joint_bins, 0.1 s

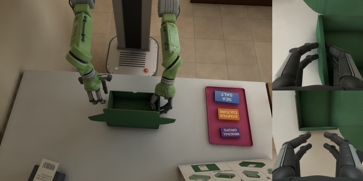R joints -8 50 37 11 42 -102 37, 731 -57 993, 20 21 -96, 98 2 21, 34, tips 19 -25 147, 18 25 147, -18 25 147, -18 -26 147. L joints 6 12 55 28 31 -69 98, 741 218 901, 60 -12 -79, -7 -99 10, 7, tips 18 18 147, 18 -5 141, -18 -4 141, -18 19 147. Torso joints 726. Base. Camera 1130 147 1932, -43 -5 -90, -9 100 -1

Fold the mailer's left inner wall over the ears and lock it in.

128 127 129 128 128 128 128 68 128 128 128 128 128 128 128 128 128 128 128 128 128 128 128 128 128 128 128 20 128 130 128 128 128 128 128 127 128 128 128 128 128 128 128 128
